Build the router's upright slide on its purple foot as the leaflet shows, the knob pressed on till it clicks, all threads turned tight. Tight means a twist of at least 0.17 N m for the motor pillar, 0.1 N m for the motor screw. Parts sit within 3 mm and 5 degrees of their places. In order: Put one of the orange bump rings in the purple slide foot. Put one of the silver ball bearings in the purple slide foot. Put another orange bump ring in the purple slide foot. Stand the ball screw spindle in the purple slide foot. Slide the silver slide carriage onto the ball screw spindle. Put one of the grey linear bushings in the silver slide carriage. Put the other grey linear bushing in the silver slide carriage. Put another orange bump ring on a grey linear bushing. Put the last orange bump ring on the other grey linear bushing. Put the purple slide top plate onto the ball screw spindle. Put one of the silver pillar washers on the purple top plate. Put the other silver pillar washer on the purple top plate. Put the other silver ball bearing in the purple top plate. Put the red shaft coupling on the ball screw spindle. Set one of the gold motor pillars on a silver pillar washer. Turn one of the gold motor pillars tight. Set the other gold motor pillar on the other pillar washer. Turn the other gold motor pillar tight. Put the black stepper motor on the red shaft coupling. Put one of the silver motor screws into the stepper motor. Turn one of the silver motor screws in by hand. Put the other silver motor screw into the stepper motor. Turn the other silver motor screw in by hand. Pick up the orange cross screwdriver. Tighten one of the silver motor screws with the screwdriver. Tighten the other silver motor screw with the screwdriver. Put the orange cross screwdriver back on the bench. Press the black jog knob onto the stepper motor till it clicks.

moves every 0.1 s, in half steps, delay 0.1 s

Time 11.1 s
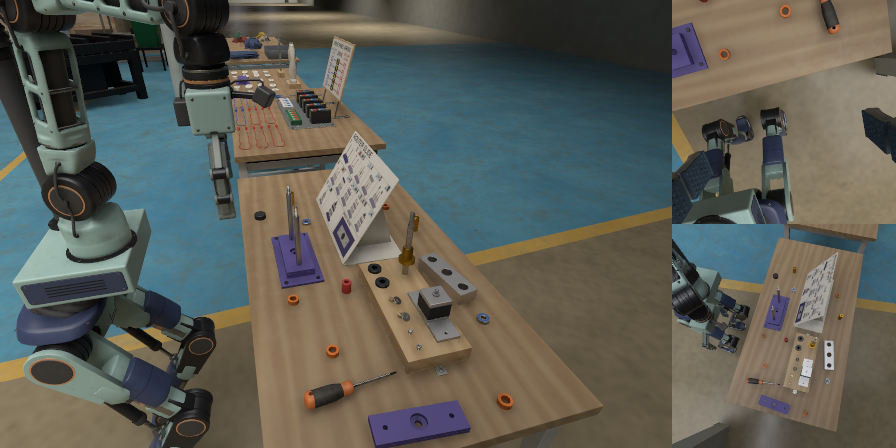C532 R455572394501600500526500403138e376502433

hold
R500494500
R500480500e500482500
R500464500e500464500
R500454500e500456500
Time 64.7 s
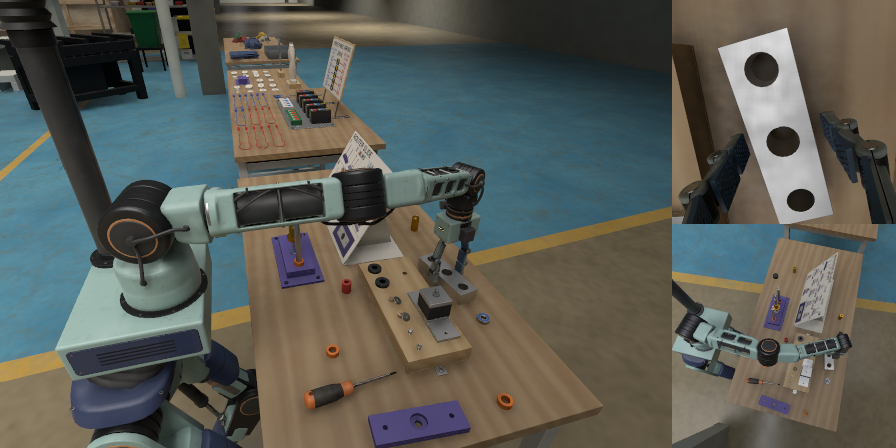C532 R580662453500600500591500542074e512575401

hold
hold
hold
hold
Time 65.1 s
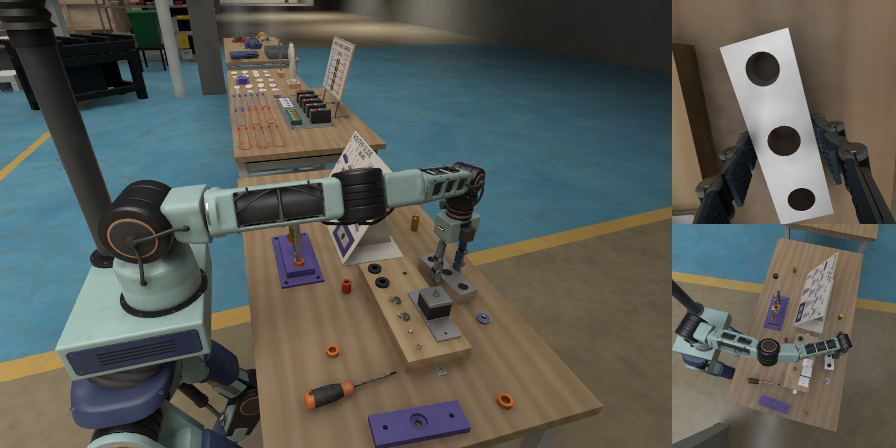C532 R580662453500600500591500542056e512575401

hold
hold
R499474502
R497444501
R489408496501502498500
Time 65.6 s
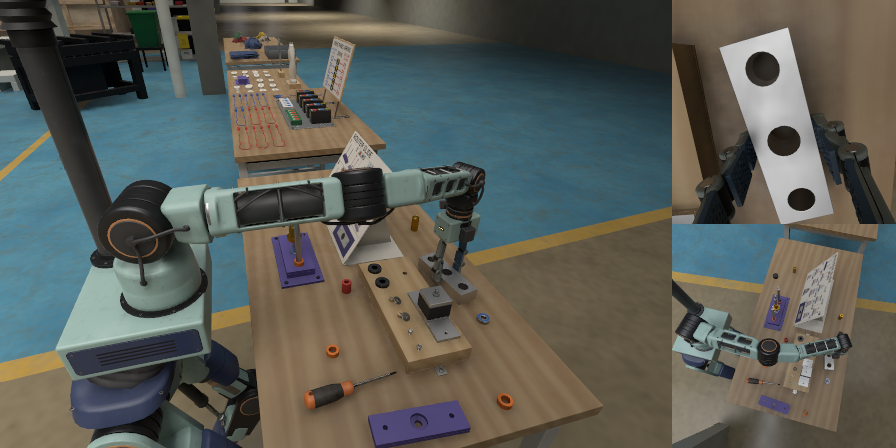C532 R580661454500600500591500542055e512574400

R474388490500504500500e498434458
R457388487e493426446
R442396484500502500500
R427412480500504500500
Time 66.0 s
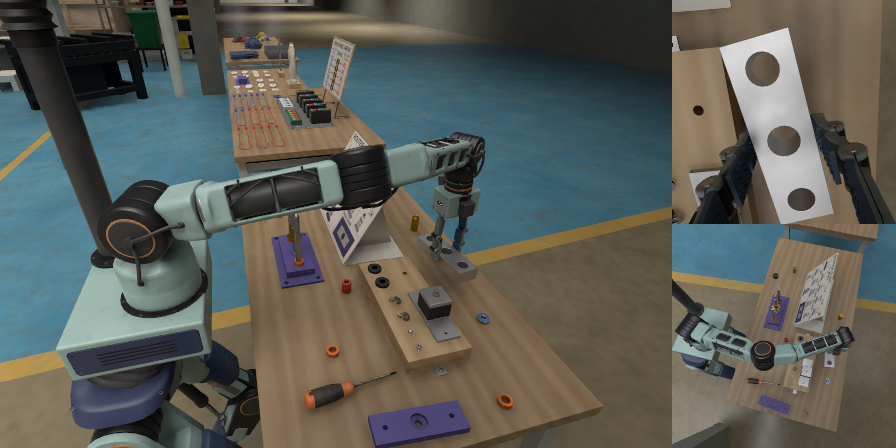C532 R575641452501600500592499540055e511560392

R415422476501504503500
R406436475501504503500
R402444475499504502500e468438439
R398450478499504502500
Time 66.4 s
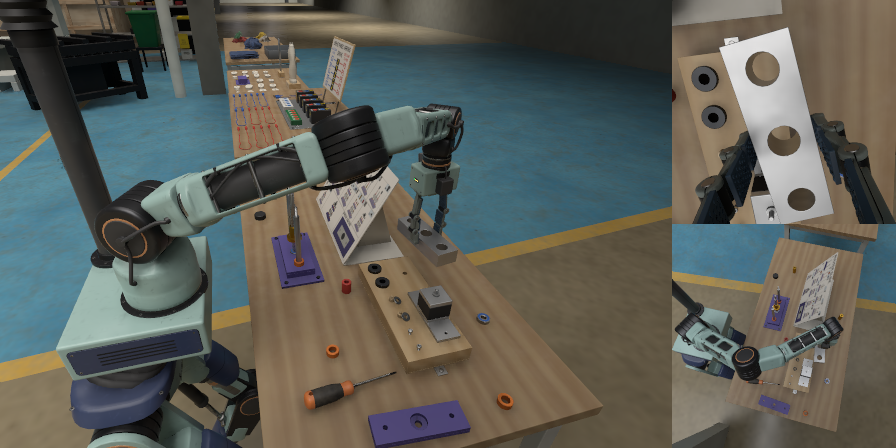C532 R557625448502600500593498538055e506542377

R396452481501504503500
R392452488501506503500
R394452498499506502500e458448477
R396452511499504502500
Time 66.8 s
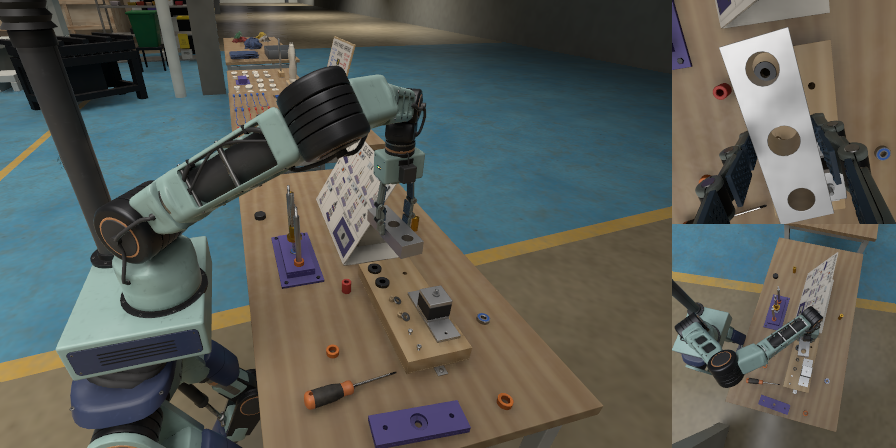C532 R535616444502600501594498534055e497528366

R399452522501504503500
R398450535501504503500
R402452544499504502500e474462527
R407454556499504502500e480468539
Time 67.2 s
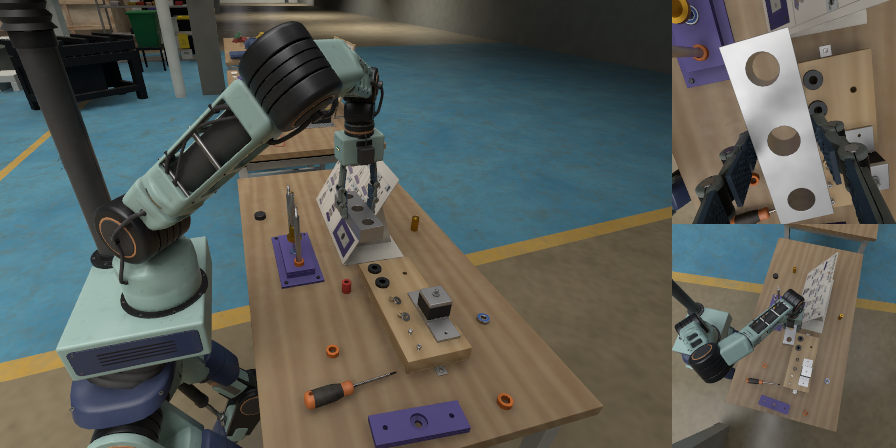C532 R516607447501600500595499531055e488518366

R412454563502504501500e481472547
R416456568502504501500
R419460572500504500500
R420470574
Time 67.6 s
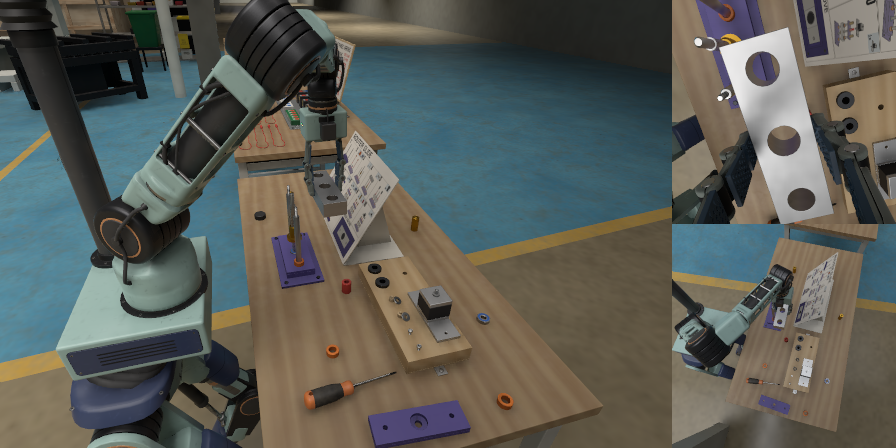C532 R496598459501600500596499528055e483511376

R420482574502502501500e490492568
R431504562502502501500
R446522548502502501500
R468536528502502501500
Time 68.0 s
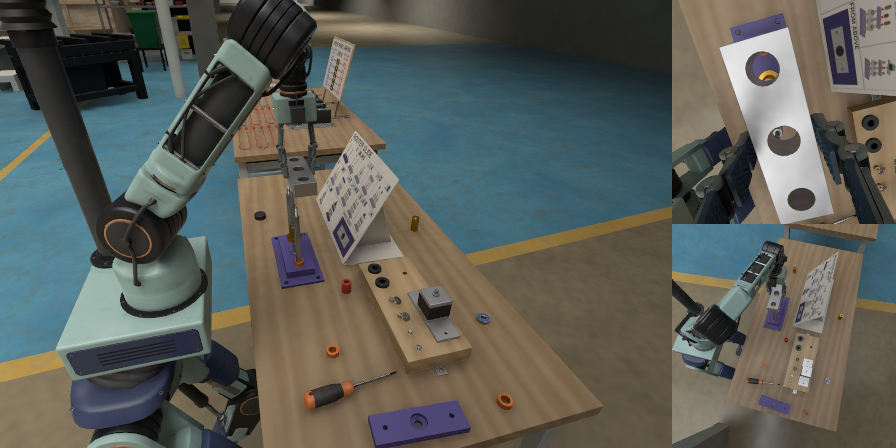C532 R478595477501600499597499525055e481509391

R483540514
R496524503
hold
hold
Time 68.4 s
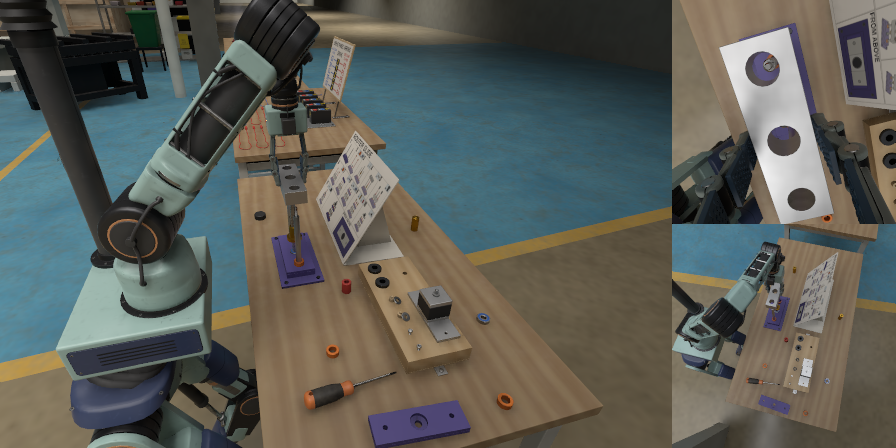C532 R473603481501600500597499524055e481511397

hold
R500496500
hold
R498508499
R498528499
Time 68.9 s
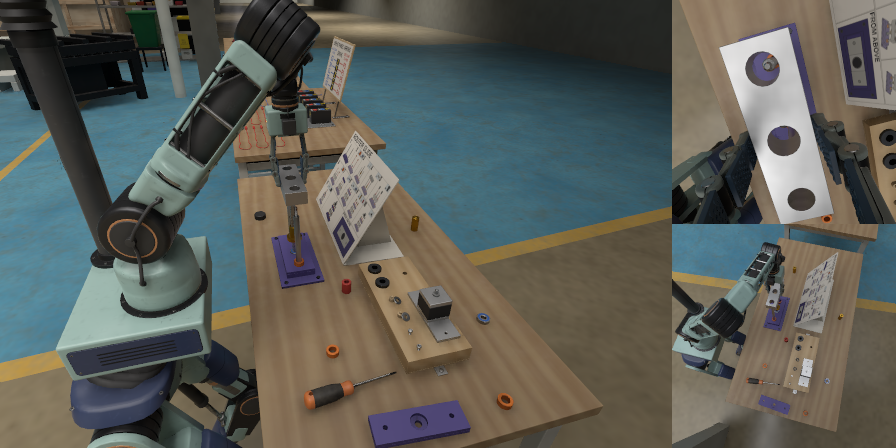C532 R473603481501600500597499524055e482511397

R498552499e518520517
R500566500e522526522
R500576500500500500500e522528526
R500576500e519528527
